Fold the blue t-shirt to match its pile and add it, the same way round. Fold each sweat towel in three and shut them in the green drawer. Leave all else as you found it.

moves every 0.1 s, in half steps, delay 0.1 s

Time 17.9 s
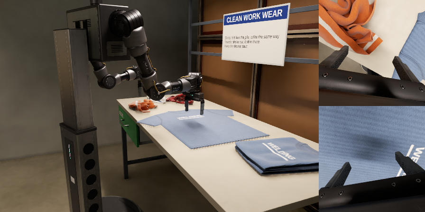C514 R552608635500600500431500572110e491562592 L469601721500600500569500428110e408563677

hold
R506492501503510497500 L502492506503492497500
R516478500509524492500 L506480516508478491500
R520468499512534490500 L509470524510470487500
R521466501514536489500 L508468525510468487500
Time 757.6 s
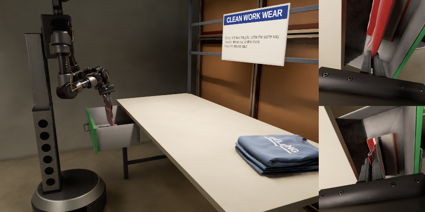C514 R406608698521598502408521466005e355570631 L383608756518598510409520463006e313567797

R466518487498500507500 L467518488498500507500
R466518487498500507500 L466518487497500505500
R466518487498500507500 L466518487497500505500
R466518487498500507500 L464516485496500508500
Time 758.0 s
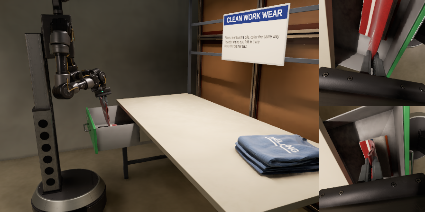C514 R399612695516599501407516466005e350570629 L376612753514599509408516463006e309567796

R466518487497500505500 L466518487496500508500
R466518487496500508500 L466518487498500507500
R466518487496500508500 L466518487498500507500
R468518490498500507500 L467518488498500507500
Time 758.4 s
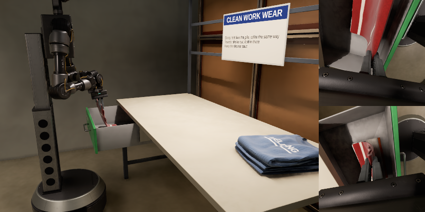C514 R392615692512599499407511465005e347569626 L369615750509599507408511463006e304568795

R480526491498500504500 L479526494
R492532496498500504500 L492532496498500504500
R499536498498500504500 L499536498
R500536500498500504500 L500536500498500504500
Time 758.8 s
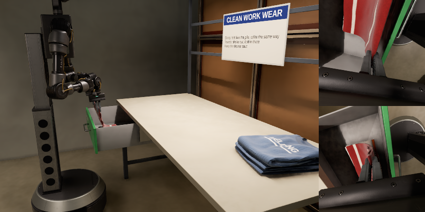C514 R387621690509600497406507465005e344569624 L364621749505600505407507463006e300568792

R500538500498500504500 L497536500
R498536501498500504500 L497536500498500504500
R497536500 L499538498
R499534498500500503500 L499534498
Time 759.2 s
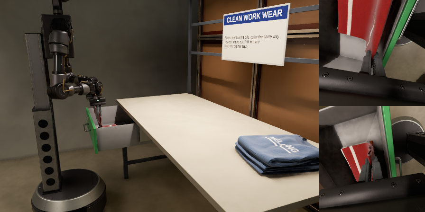C514 R387628690506600496406505465005e345569626 L364628749503600505407505463006e297569787

R500522497 L500522500498500501500
hold
hold
hold
